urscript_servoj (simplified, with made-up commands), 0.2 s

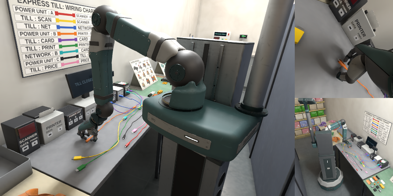R joints 79 61 121 -41 -19, 151 -446 801, -18 -8 -98, 44 -90 0, 10, tips 18 29 107, 18 65 108, 6 43 74. Torso joints 752. Base. Camera 522 288 1343, -68 -64 -36, -70 72 5
servoj([1.3774, 1.0724, 2.1095, -0.7097, -0.3269])
rq_move(228)
set_thumb([0.018, 0.029, 0.107])
set_index([0.018, 0.065, 0.108])
set_middle([0.006, 0.043, 0.074])
set_torso([0.752])
set_base([0.000, 0.000, 0.0000])

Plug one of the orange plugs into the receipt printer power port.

servoj([1.3750, 1.0882, 2.0999, -0.7158, -0.3250])
rq_move(227)
set_thumb([0.018, 0.029, 0.106])
set_index([0.018, 0.065, 0.107])
set_middle([0.006, 0.043, 0.075])
set_base([0.000, 0.000, -0.0001])
